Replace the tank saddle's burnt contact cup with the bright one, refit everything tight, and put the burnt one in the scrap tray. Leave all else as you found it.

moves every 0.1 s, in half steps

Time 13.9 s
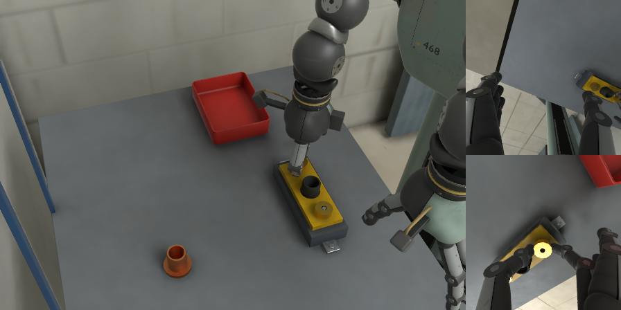C548 R534680406500600500524500597021t500479643i523588640m500517645r477588640e519571472 L564650339500600500434500575126t500576645i523426647m500426647r477426647e639569348

R501492502i500493504m500468483r500493504
R501490502i500493504r500493504
R501492502t500520493i500494503m500468484r500494503e505494501
hold
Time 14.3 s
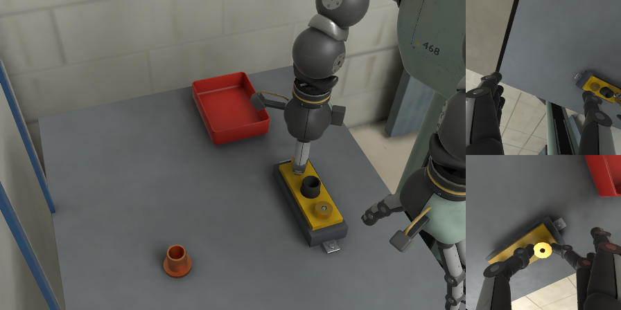C548 R534679406500600500518500598021t500478643i523581644m500517645r477581644e520569472 L564650339500600500434500575126t500576645i523426647m500426647r477426647e639569348

hold
hold
R501486502t500519492i500499500m500470485r500499500
R505472501500502500500t500518493m500471486
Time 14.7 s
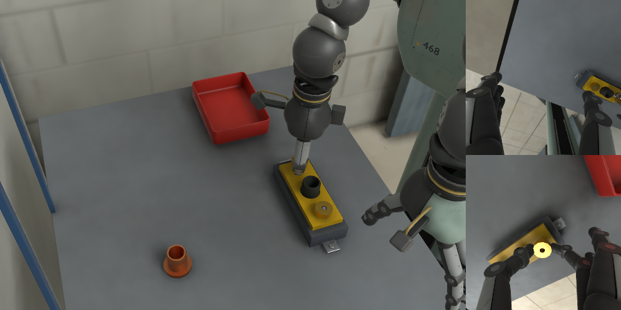C548 R534678406500600500518500598021t500478644i523578645m500517645r477578645e521569473 L564650339500600500434500575126t500576645i523426647m500426647r477426647e639569348

R522466499500508500500m500473487
R542472496500512500500t500517493
R565496492500514500500t500517494
R580520490500516500500
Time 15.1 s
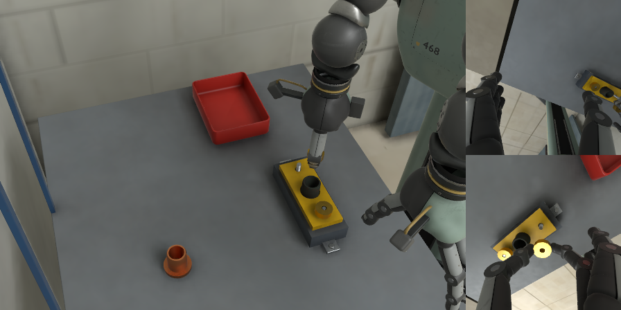C548 R543673404500600500526500597022t500478644i523578645m500517645r477578645e523567471 L564650339500600500434500575126t500576645i523426647m500426647r477426647e639569348

R580534490500516500500e514510448
R574538492499514498500m500474488e515514447
R554542494499514498500t500516494
R533546497500514500500m500475488
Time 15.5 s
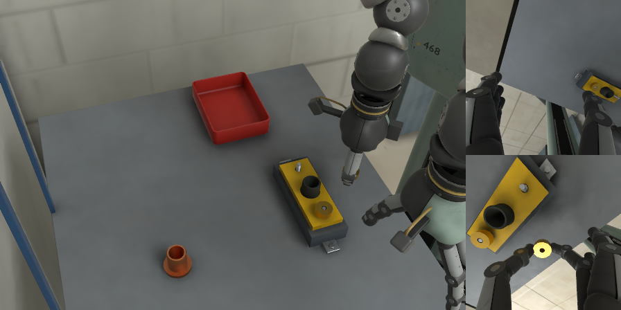C548 R558682402500600501537500593022t500478644i523578645m500517645r477578645e526570460 L564650339500600500434500575126t500576645i523426647m500426647r477426647e639569348

R516544500499514498500
R505536501497514499500
R500526504
R500518504500502500500
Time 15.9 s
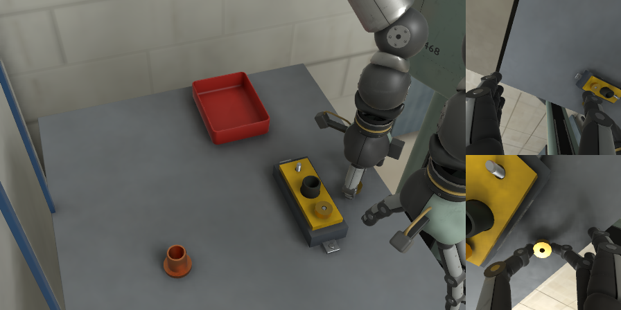C548 R560690402500600500545500589022t500478644i523578645m500517645r477578645e525575454 L564650339500600500434500575126t500576645i523426647m500426647r477426647e639569348

R501510502
Rt500512496m500480492
Rt500504499m500493498
R499500503t500499500m500500501
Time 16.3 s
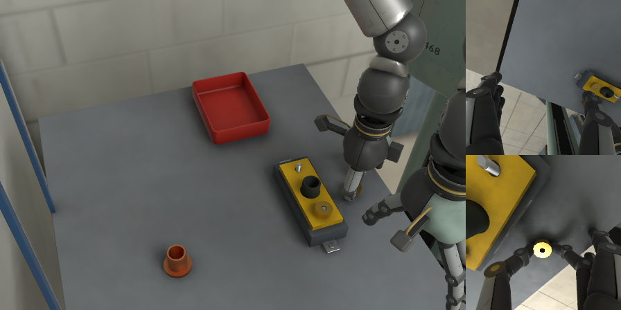C548 R560692402500600500545500589022t500478644i523578645m500518646r477578645e525576453 L564650339500600500434500575126t500576645i523426647m500426647r477426647e639569348

Rm500501500
Rt500499500
Rt500499500
Rt500497500m500503500
Rt500495500m500504500
Rt500495500m500505500
Rt500495500
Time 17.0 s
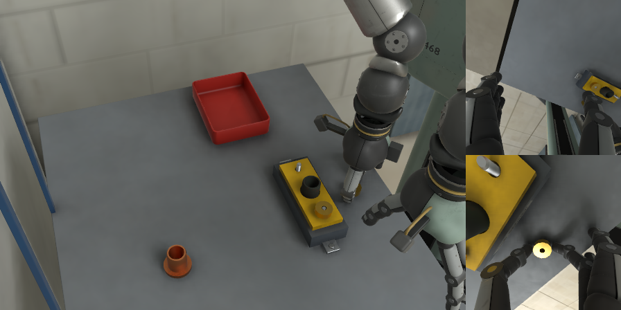C548 R560692402500600500545500589032t500472644i523578645m500522645r477578645e525576454 L564650339500600500434500575126t500576645i523426647m500426647r477426647e639569348

R501494502m500504500
R501482502
R500470500500502500500t500500501i500509495r500509495
R497460499500514500500t500502501i500517491m500502501r500517491
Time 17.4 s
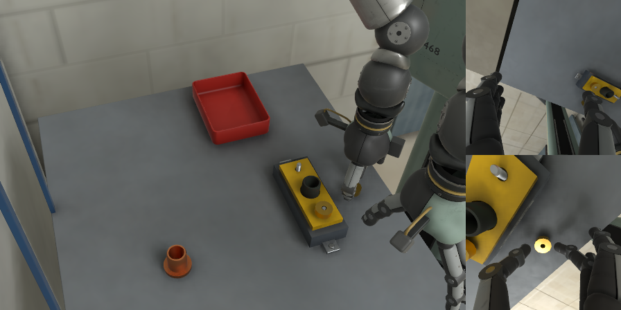C548 R560688401500600500546500589038t500470644i523579644m500525646r477579644e525574455 L564650339500600500434500575126t500576645i523426647m500426647r477426647e639569348

R494456494500528500500i500517491r500517491e506482518
R486458485500534500500t500501500i500513492r500513492
R481464476500534500500i500509493r500508493
R477472472500534500500i500505496r500505496
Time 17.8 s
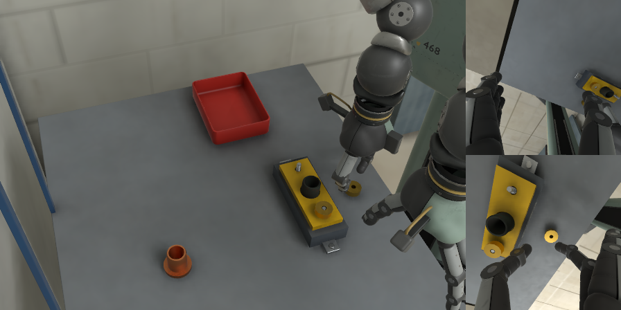C548 R557680398500600500565500576038t500472645i523597634m500527646r477597634e526571458 L564650339500600500434500575126t500576645i523426647m500426647r477426647e639569348

R473478469498536501500i500504496
R474480467498536501500i500503497r500504496
R474480467500534500500i500503497r500504496
R474482467500534500500
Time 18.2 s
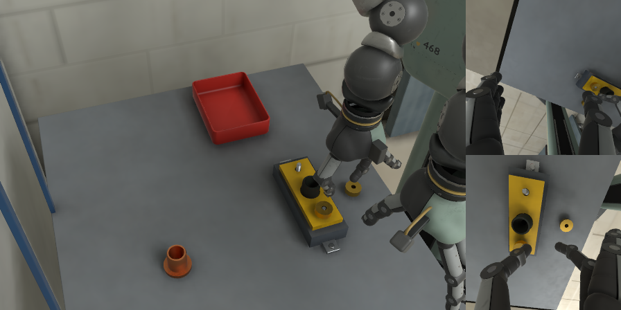C548 R551675390500600500583500556038t500471645i523599632m500527646r477599632e526572457 L564650339500600500434500575126t500576645i523426647m500426647r477426647e639569348

R472484468500536500500
R472492468498536501500e506508483
R474504471498534501500i500504496e504512479
R483520480500530500500
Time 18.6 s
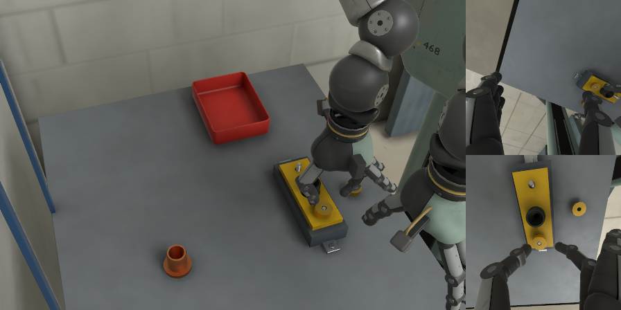C548 R544674383500600500595500531038t500471645i523600632m500527646r477599633e527574453 L564650339500600500434500575126t500576645i523426647m500426647r477426647e639569348

R491532489500524500500
R496532498498514501500
R499522503498510501500
R500510504499530498500
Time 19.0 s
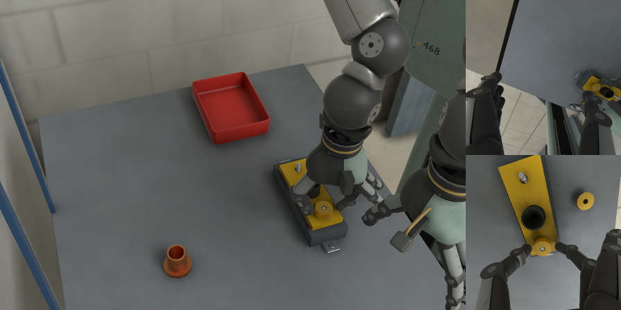C548 R543681381500600500599500515038t500471645i523600632m500527646r477599633e525579450 L564650339500600500434500575126t500576645i523426647m500426647r477426647e639569348

R501502502499552498500t500502500i500503497m500498500
R501498502500560500500t500505500m500495500
R501498502498554501500t500509500m500491500e494510497
R501498502498532501500t500505500i500503497m500495500
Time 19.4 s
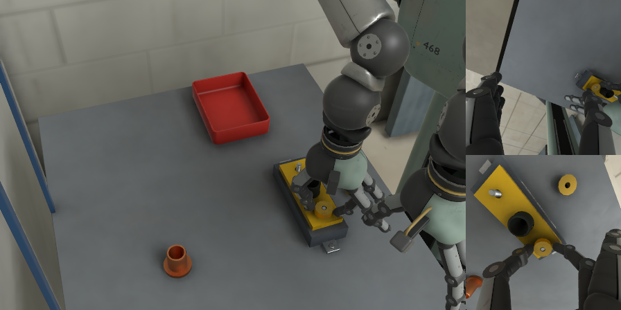C548 R543681381500600500597500477030t500475645i523599632m500523647r477599633e522582449 L564650339500600500434500575126t500576645i523426647m500426647r477426647e639569348

Rt500505500m500495500
Rt500508497i500503497m500488496r500503497
Rt500523490i500501500m500467483r500501499
R500500504500488500500t500535481i500497502m500453467r500498502
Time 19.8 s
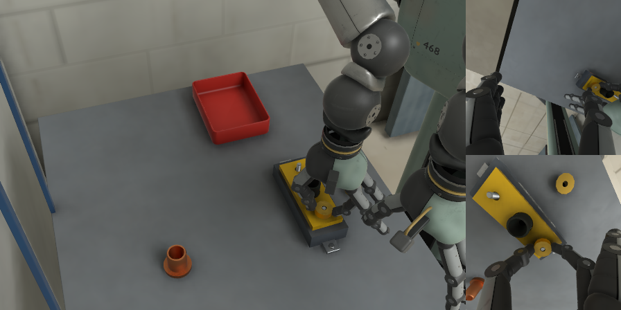C548 R543681381500600500597500474022t500478644i523599633m500518646r477597634e522582449 L564650339500600500434500575126t500576645i523426647m500426647r477426647e639569348

R500498504500450500500i500495504m500454468r500495504
R500496504500410500500t500524489i500496503m500466481r500497502
R501496502501394502500t500507498i500501499m500489497r500501499e523474500
R502496503501402502500t500499500i500504497m500500501r500503497
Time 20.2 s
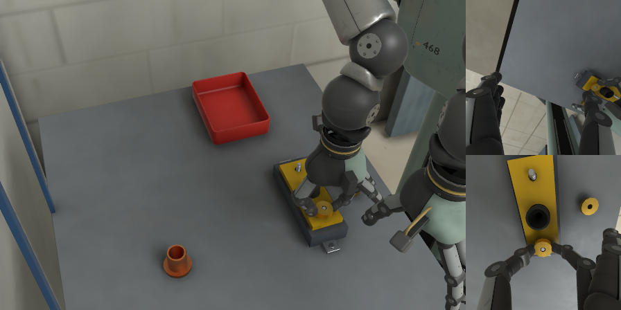C548 R543681381500600500596500529022t500479644i523595636m500518646r477594636e525578450 L564650339500600500434500575126t500576645i523426647m500426647r477426647e639569348

R502496503500442500500t500498500i500504497m500501500r500502499
R504498507t500499500r500500501
R506498515t500499500m500501500
R512498516t500498500m500504500r500501500
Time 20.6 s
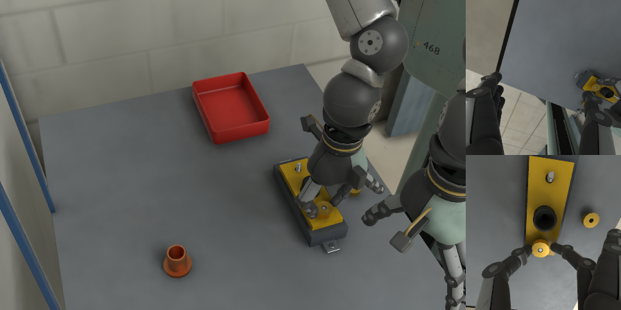C548 R544681383500600500585500553029t500472645i523599633m500519646r477595635e526576451 L564650339500600500434500575126t500576645i523426647m500426647r477426647e639569348

R527500503t500499499
R542500489r500502498
R553500495r500501500
R551500512t500509498r500499501e516496491
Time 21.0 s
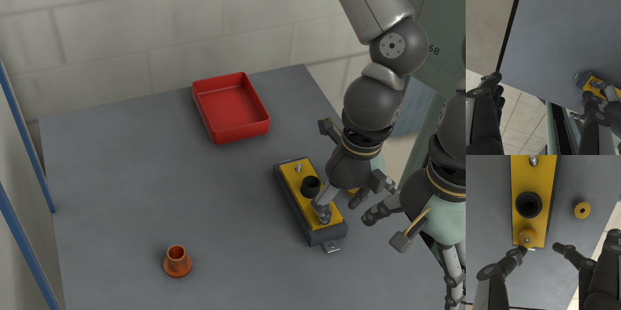C548 R552681381500600500585500553041t500465645i523599633m500523646r477597634e528577448 L564650338500600500434500575126t500576645i523426647m500426647r477426647e639569348

R533500532t500512498
R506498543t500511498r500501500
R476500542t500506499m500501500
R458500531t500501500i500502499m500502500r500505496
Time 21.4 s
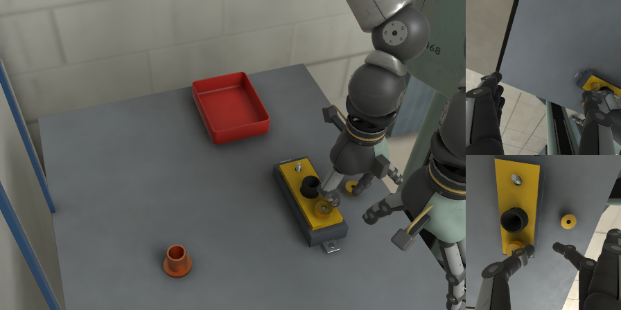C548 R552681389500600500585500553028t500478643i523599633m500523646r477596634e527575452 L564650339500600500434500575126t500576645i523426647m500426647r477426647e639569348

R453500511t500497501
R457500493t500494502
R473500474t500492503
R496498461t500491503
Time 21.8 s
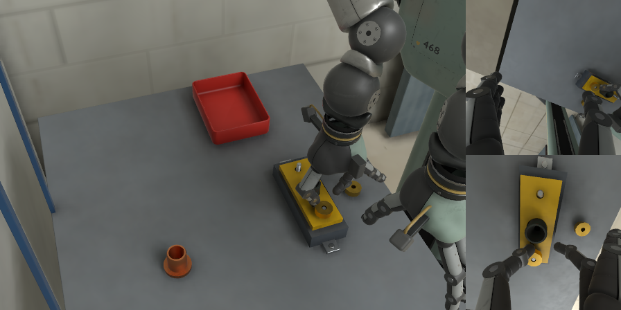C548 R544681387500600500585500552032t500475644i523599632m500525646r477600632e524576454 L564650339500600500434500575126t500576645i523426647m500426647r477426647e639569348

R524498458t500492502
R548498467
R557498487
R552498509t500507499
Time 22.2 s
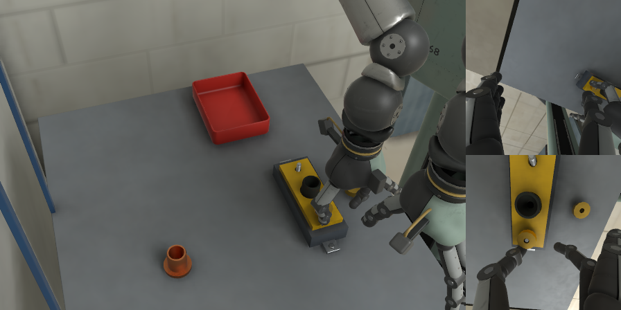C548 R552681381500600500585500552044t500463646i523599632m500525646r477600632e528577448 L564650338500600500434500575126t500576645i523426647m500426647r477426647e639569348

R533498532t500510499e501492506
R505498544t500511499
R476498542t500509498
R456500532t500506499
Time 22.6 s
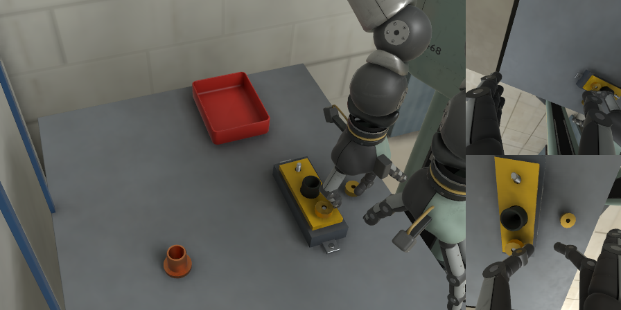C548 R552680388500600500585500553030t500477644i523599632m500525646r477600632e526575452 L564650339500600500434500575126t500576645i523426647m500426647r477426647e639569348

R450500513t500501500
R457500493
R473500474t500495501
R496498461t500493501
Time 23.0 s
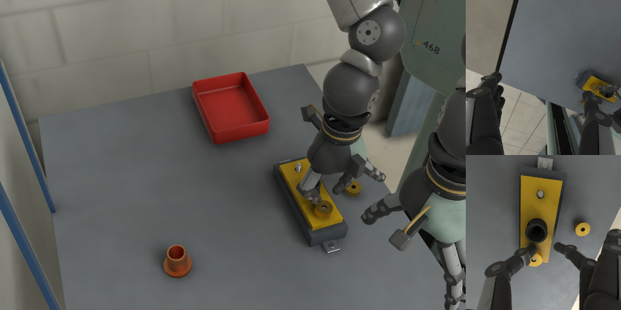C548 R543680387500600501586500552028t500479643i523599632m500525646r477600632e524576454 L564650339501600500434500575126t500576645i523426647m500426647r477426647e639569348

R525498460t500491502
R551498464t500494501
R560498484
R556498509t500507499e518496487
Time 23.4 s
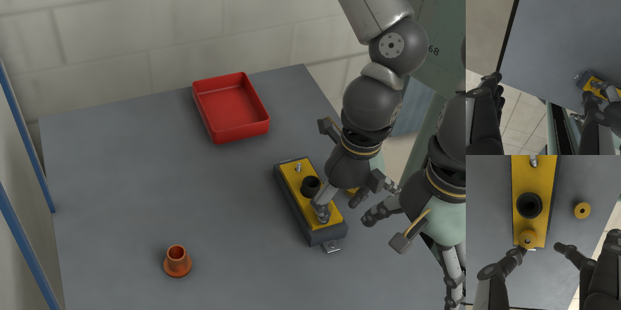C548 R552680381500600500585500552043t500464646i523599632m500525646r477600632e528577448 L564650338500600500434500575126t500576645i523426647m500426647r477426647e639569348

R535498533t500510499
R506498543t500510498
R476498542t500509498
R458500531
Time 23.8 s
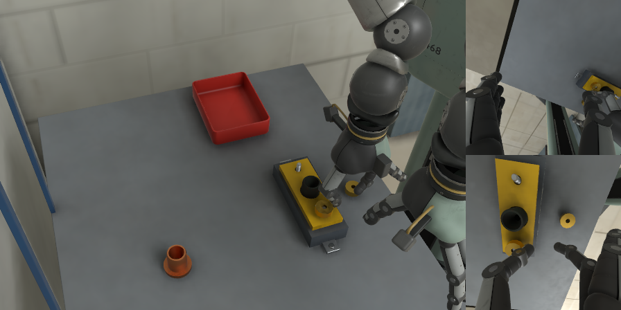C548 R553680388500600500585500553032t500476644i523599632m500525646r477600632e526575452 L565650339500600500434500575126t500576645i523426647m500426647r477426647e639569348

R451500512
R455500494t500498501
R473500474t500495502
R490498464t500493502
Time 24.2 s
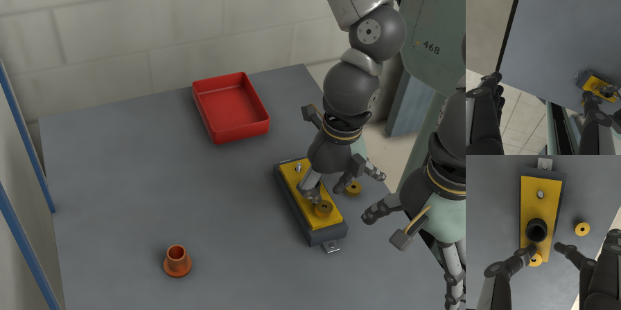C548 R543680387500600501586500552028t500479643i523599632m500525646r477600632e524576454 L564650339500600500434500575126t500576645i523426647m500426647r477426647e639569348

R503498473t500492502
Rt500493502
hold
hold
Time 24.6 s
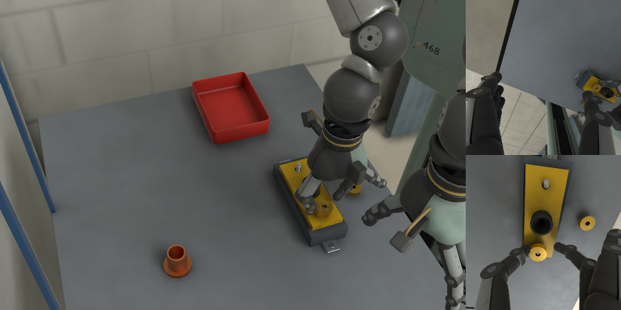C548 R544680384500600500585500552037t500470645i523599632m500525646r477600632e525576452 L564650339500600500434500575126t500576645i523426647m500426647r477426647e639569348

Rt500501500
R511498496
R529498483t500503499
R546498480t500504499
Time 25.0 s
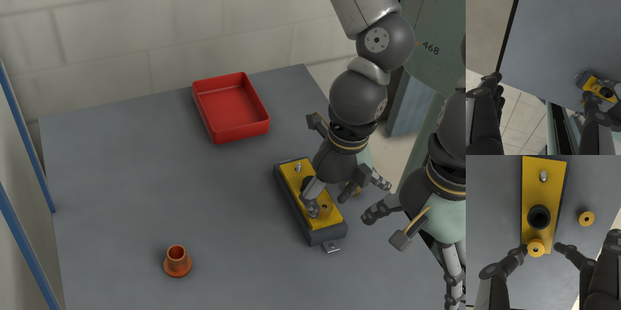C548 R547680382500600500585500552042t500465646i523599632m500525646r477600632e526577451 L564650339501600500434500575126t500576645i523426647m500426647r477426647e639569348

R556498493t500508498e525498479
R550500515t500511498
R528498537t500513498
R500498544t500511498
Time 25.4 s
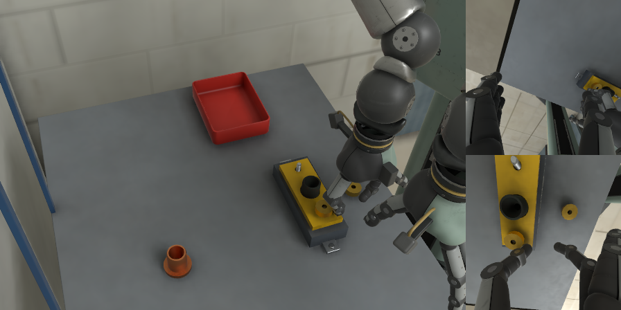C548 R555680384500600500585500553035t500472645i523599632m500525646r477600632e529575449 L565650338500600500434500575126t500576645i523426647m500426647r477426647e639569348

R474498538
R460500526t500501500r500501499
R455500506t500497501i500502498
R461500488t500493502
